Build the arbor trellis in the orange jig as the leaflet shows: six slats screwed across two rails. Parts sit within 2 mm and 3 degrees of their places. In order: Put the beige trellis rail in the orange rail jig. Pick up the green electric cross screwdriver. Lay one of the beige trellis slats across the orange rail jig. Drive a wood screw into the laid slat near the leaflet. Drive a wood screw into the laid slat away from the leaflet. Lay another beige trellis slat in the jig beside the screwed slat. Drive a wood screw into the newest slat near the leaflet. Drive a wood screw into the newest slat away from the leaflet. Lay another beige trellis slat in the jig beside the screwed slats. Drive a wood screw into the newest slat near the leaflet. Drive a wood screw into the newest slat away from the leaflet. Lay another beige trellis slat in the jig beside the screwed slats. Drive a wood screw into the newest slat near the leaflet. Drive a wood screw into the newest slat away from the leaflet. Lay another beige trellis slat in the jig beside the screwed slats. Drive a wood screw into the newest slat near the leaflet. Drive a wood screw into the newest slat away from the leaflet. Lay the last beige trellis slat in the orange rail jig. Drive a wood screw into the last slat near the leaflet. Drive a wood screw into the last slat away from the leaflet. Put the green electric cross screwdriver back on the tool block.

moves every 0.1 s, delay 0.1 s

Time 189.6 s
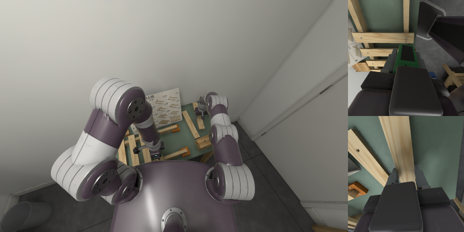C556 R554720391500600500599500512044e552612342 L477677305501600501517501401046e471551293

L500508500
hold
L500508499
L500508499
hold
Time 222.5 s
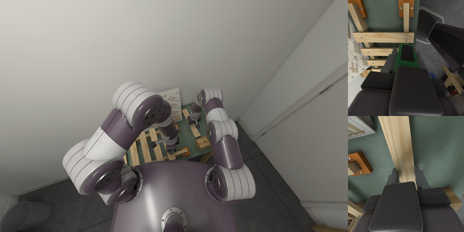C556 R538720372500600500594500534044e541600341 L496677312499600501516501401046e482553293

hold
L500511499
hold
hold
L499511499
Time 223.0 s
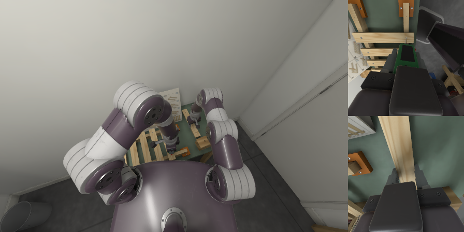C556 R538720372500600500594500534044e541600341 L496677312499600501516501401046e482553293

hold
hold
L500511499
hold
hold
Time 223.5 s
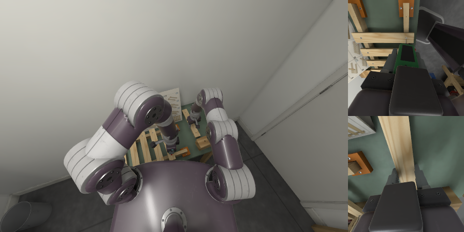C556 R538720372500600500594500534044e541600341 L496677312499600501516501401046e482554294

L499511499
hold
hold
L500511499
R500499500
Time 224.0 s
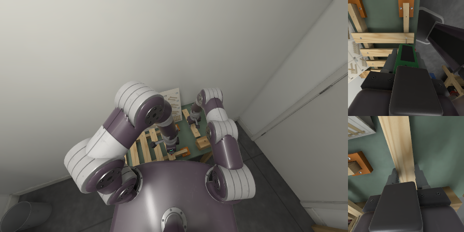C556 R538720372500600500594500534044e541600341 L496678312500600501516501401046e482554294

hold
L499511499
hold
L500499500500500500500
hold
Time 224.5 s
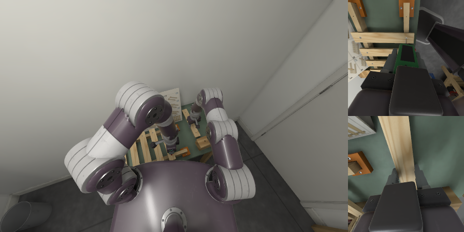C556 R538720372500600500594500534044e541600341 L496678312500600501517501401046e482554294

hold
hold
hold
hold
R501487499 L498489500
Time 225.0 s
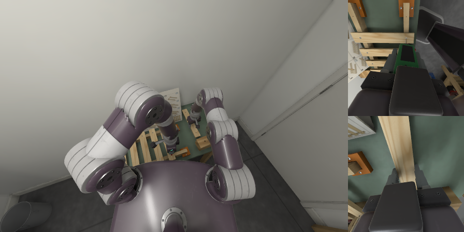C556 R538719372500600500594500534044e541599340 L496678311499600500517501401046e482554293

R502473497 L493480503
R504461491 L480482510
R505455483 L466491516
R502456475 L456497522501500500500
R498463466 L451499524
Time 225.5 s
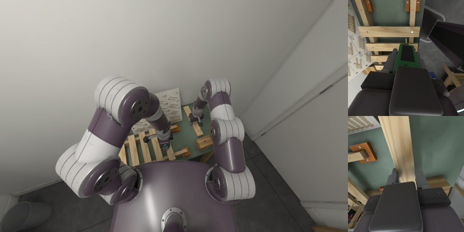C556 R540702367500600501594500534044e542584337 L486672317501600500516500401046e474549293

R489479459 L450500524502499502500
R480494454 L449501525
R473507456 L449501524502500502500
R468515461 L449500525502500502500
R463521467 L450499525
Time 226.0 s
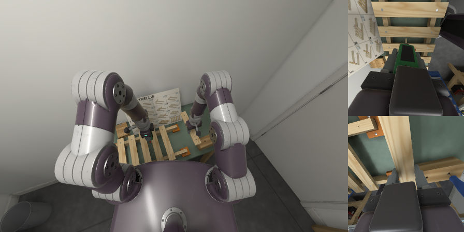C556 R531697346501600500594499534044e536571329 L459673330500600502517502401046e459550300

R460523472 L450499526501499502500
R461523478 L450499527502499502500
R464521483 L450498526
R475519489 L451498526502500502500
R485517493 L451498527
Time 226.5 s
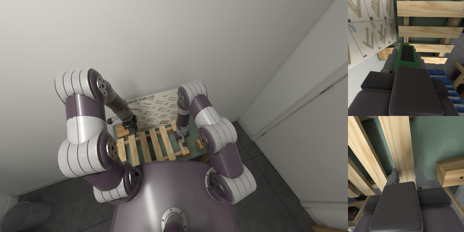C556 R512708334501600499594500534044e518580327 L432673344499600504518504402046e444554306

R494510497 L453498528
Re499504495 L454498529501499502500
Re501501496 L453499530502499502500
Re501501496 L454500530
Re501501496 L457503528
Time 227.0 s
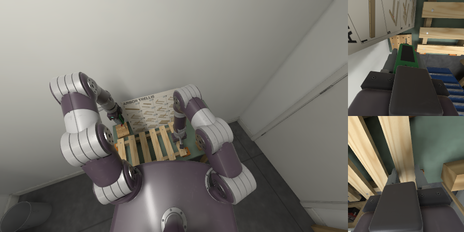C556 R510712334500600499594500534044e514585326 L406673359497600505518506402046e430562313

Re501501496 L463506526
Re501501496 L473508520
Re501501496 L483509512
Re501501496 L493505505
Re501501496 L499500501
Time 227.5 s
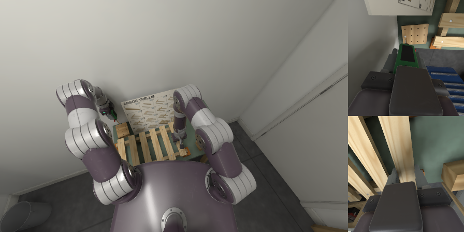C556 R510712333500600499594500534044e514585326 L391678369497600505518506402046e421575319

Re501501496
Re501501496 L501498498501500500500
Re501501496
Re501501496 L501498499
Re501501496
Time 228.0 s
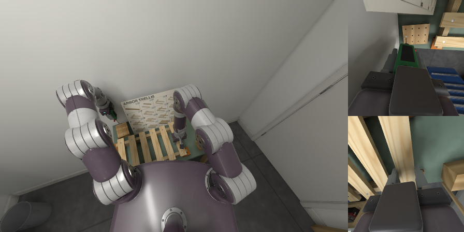C556 R510712333500600499594500534044e514585326 L391678369497600507518507402046e421575319

Re501501496
Re501501495 L502497499
R502500499
Re502502496 L502497499
Re501500495
Re501501495
Re501501495
Re502500494
Re502500494
R501501498
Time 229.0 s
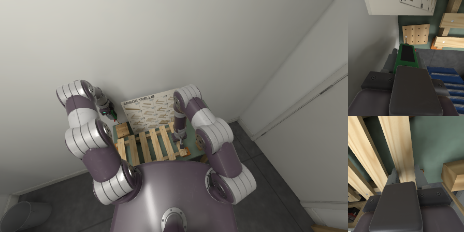C556 R510712333500600499594500534044e514585326 L391678369497600507518507402046e421575319

R501504498
R501505498
Re503504492
Re504502492
Re504501491
Re504501491
Re497500503
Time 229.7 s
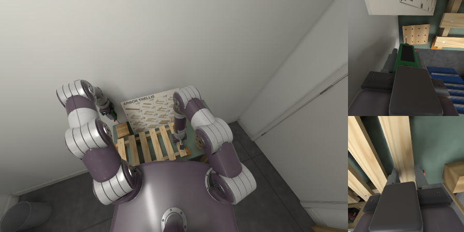C556 R510714333500600499594500534044e514587326 L391678369497600507518507402046e421575320

Re497500503
R501499499501500500518
Re497500503 Le500502501
Re497501503
Re497501503
Re497501503
Re497501503
R501493499 L501500499
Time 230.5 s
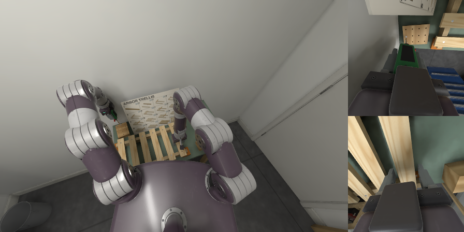C556 R510714333500600500594500534062e514587326 L391678369497600507518507402046e421575319

R502482498 L502504500
R510476496 L502506500
R523477492 L502505500
R536481488 L502504499
R545485486 L502503499
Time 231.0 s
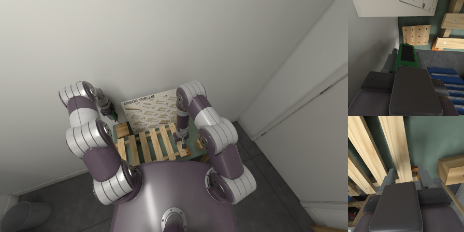C556 R515706332500600500594500534062e518578325 L391681370497600507518507402046e421577320

R549487484 L501503499
R549486483 L501503499
R548484481 L501503498
R547481480500500498500
R544480478
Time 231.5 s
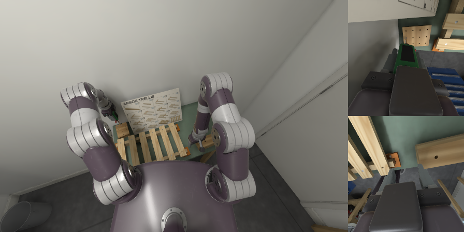C556 R538697324499600500594501534062e538570326 L391683370497600507518507402046e420579321

R542478475
R539477472 L501497499
R536475470 L501487498
R532476467 L500475499
R527480466 L501467499
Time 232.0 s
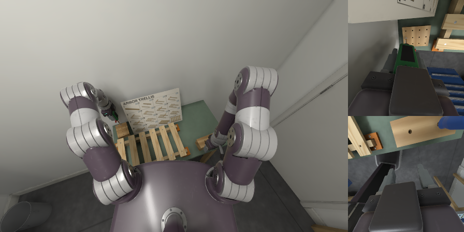C556 R560685311500600501594500534062e562558316 L391681370497600507518507402046e420578320

R521487470 L506467496
R514496478 L514469491
R508502487 L525473485499500500500
L537478479
R501500498 L545483475498500499500
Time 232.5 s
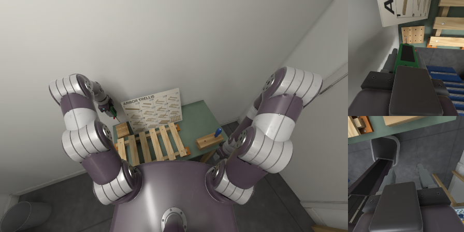C556 R569680299500600501594499534062e573553306 L396666367496600507518507402046e425565315

R501499498 L549486472
L550489473
L551492475498500499500
L552494479
L553495484498500498500
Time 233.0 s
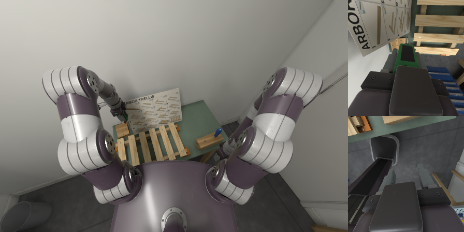C556 R569680299501600500594499534062e573553307 L422660355496600505518506402046e440552306

L555497489
L556499494
L556500499499500499500
L555501505498501499500
L555502511
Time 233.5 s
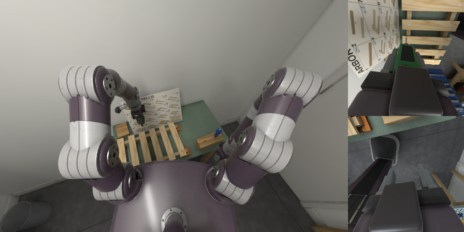C556 R569680299501600500594499534062e573553306 L451659351497600503519504402046e454549303

L554503515499500498500
L553503518
L552505520499500498500
L549506520
L544508519
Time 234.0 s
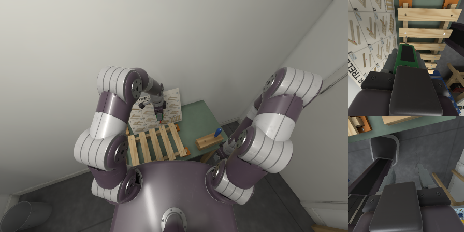C556 R569680299501600500594499534062e573553306 L479661360498600500518500402046e468555311

L536509517500500499500
L525511511
L514509506
L505504502
hold
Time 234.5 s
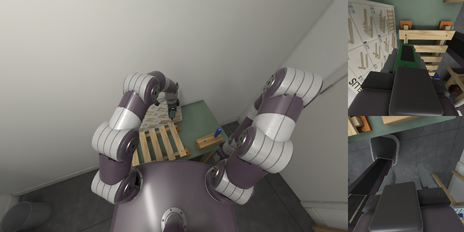C556 R569680299501600500594499534062e573553306 L495667368498600499518499402046e477565317

L499498499
hold
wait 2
R498499499 L497499499
hold
Re486498480
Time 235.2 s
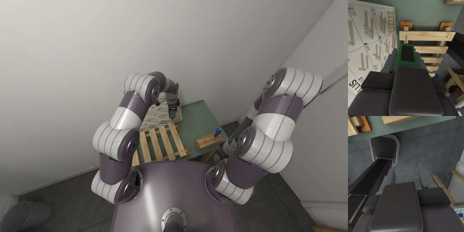C556 R569680299501600500594499534062e573553306 L496668368499600499518500402046e477565318

hold
R499500499 L499498499
hold
L499500499
L500502499
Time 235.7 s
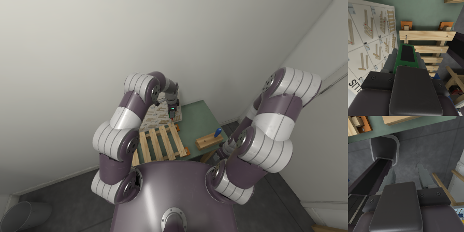C556 R569680299501600500594499534062e573553307 L495668368499600499518500402046e477565318

L500504499
L499504499
L499504499
L499504498
L499504498
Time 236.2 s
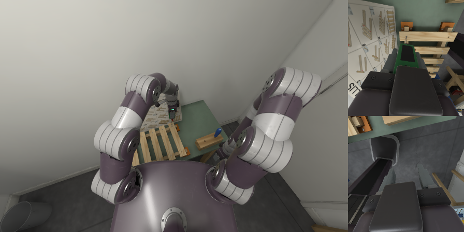C556 R569680299501600500594499534062e573553306 L496671368499600499518500402046e477567319

L499504499
L499502499
hold
hold
hold
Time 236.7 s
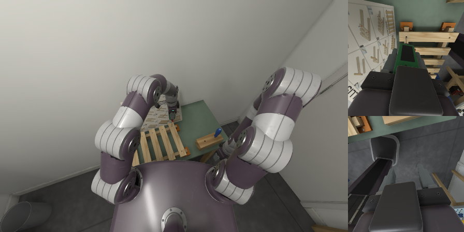C556 R569680299501600500594499534062e573553306 L496673368499600499518500402046e478568320

hold
L499499499
L499501499
L499503499
L499504499
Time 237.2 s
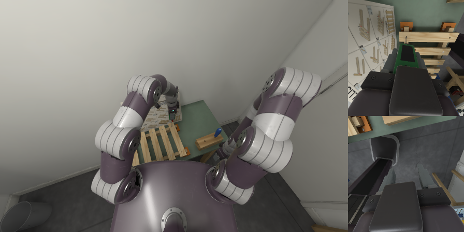C556 R569680299501600500594499534062e573553306 L496673368499600499518500402046e478569320

L499504498
L499505498
hold
hold
L499504499
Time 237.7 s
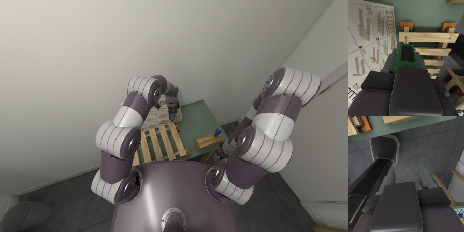C556 R569680299501600500594499534062e573554307 L496674369499600500518500402046e478569321

hold
hold
hold
L499505499
L499508499501501499500
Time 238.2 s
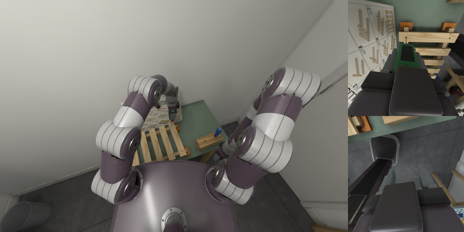C556 R569680299501600500594499534062e573553307 L496674369499600499518499402046e478569321

L499510499
L499512499
L499514499
hold
L499515500500501499500
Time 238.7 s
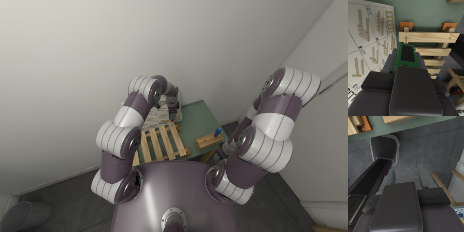C556 R569680300501600501594499534062e573554308 L496674369499600500518500402046e478570322

hold
hold
L499515499
hold
hold
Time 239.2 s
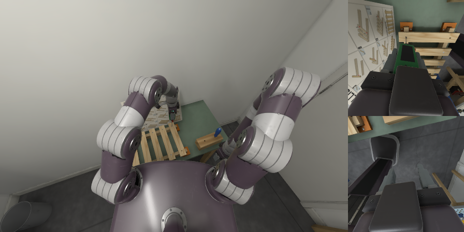C556 R569680300501600500594499534062e573554308 L496675369499600499518499402046e478570322

L499515499500502499500
hold
hold
L499515499
hold
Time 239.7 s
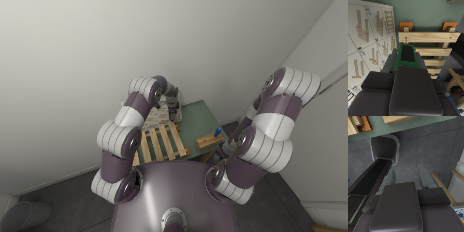C556 R569680299501600500594499534062e573554308 L496675369499600499517499401046e478571322

L499515499
hold
L499515499
L499515499
L499515499
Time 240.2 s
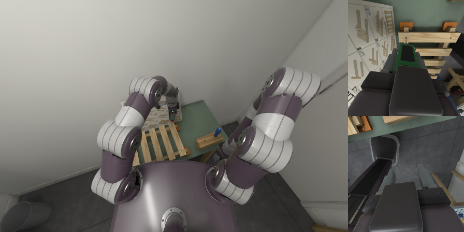C556 R569680300501600500594499534062e573554308 L496676369499600499517499401046e478571323

L499515499501502499500
L499515499
hold
L499515500
L499515500
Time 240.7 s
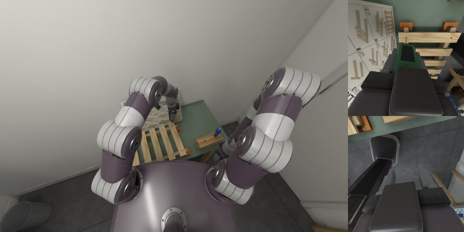C556 R569680300501600500594499534062e573553308 L496676369499600500517500401046e478571323

hold
L499515499
L499515499
hold
L499515500
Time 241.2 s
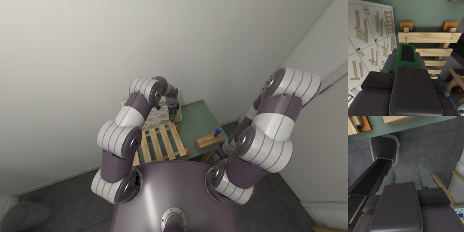C556 R569680300501600500594499534062e573553308 L496677369499600500517500401046e478571323

L499515500500502499500
L499516500
hold
L499515499
hold
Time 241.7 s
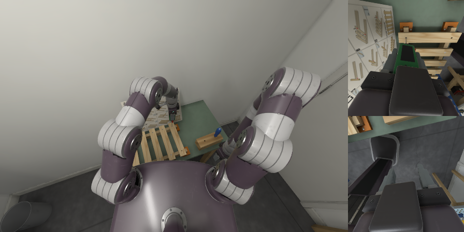C556 R569680300501600501594499534062e573553308 L496677370499600499516499401046e478572323

L499515499
hold
L499515499
hold
L499515499
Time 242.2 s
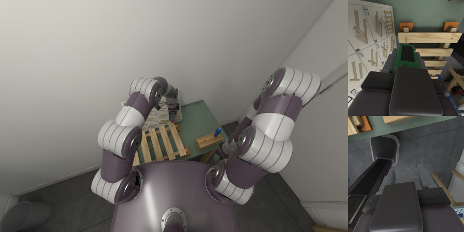C556 R569680300501600500594499534062e573553308 L496677369499600499516500401046e478572323

hold
L499515499
L499515499
L499515499
L499515500
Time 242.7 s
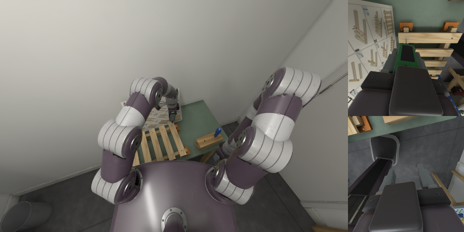C556 R569680300501600500594499534062e573553308 L496678369499600499516500401046e478572323

L499515500
L499515499
L499515499
L499515499
hold
